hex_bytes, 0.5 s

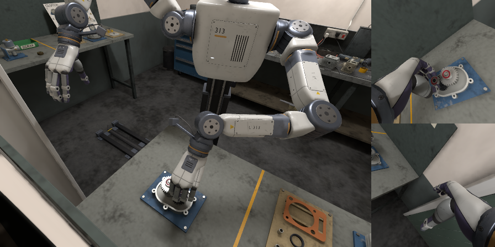R -347 336 525, 0 100 0, -18 0 -98, 96, tips 15 -12 123, 21 106 124, 4 106 125, -13 107 122, -28 104 102. L 20 515 280, 0 100 0, 49 0 87, 25, tips 16 -28 124, 21 -68 125, 4 -68 124, -12 -64 122, -28 -66 109. Base. Camera 607, 4 66 75, 100 -7 0

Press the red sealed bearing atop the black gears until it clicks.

8008008008008008000008008008008008008008008008008008008008008008008018047E8800800800E5A80183B8148087DF80E7FD7FF8098008178007FF815800800800800
